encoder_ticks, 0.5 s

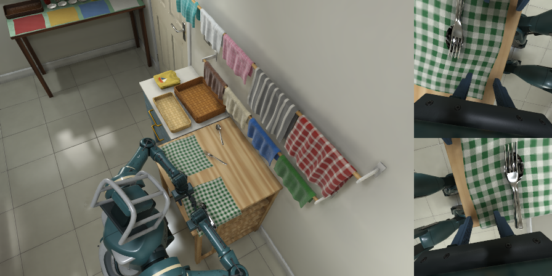R joints 73 25 -87 124 72 -89 7, 312 -19 25, 4 12 -99, 100 1 4, 48. L joints 61 49 -73 135 71 -91 -9, 316 134 30, 5 -13 -99, -100 1 -6, 47. Torso joints 297. Base. Camera 72 -460 1510, 30 50 -81, 88 -48 3
2881,2336,1061,3464,2866,1041,2132,48,2748,2610,1218,3587,2860,1008,1946,47,297,0,0,2048

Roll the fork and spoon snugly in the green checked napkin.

2868,2322,1033,3447,2836,1039,2134,48,2735,2596,1192,3576,2818,1000,1955,47,297,0,0,2048
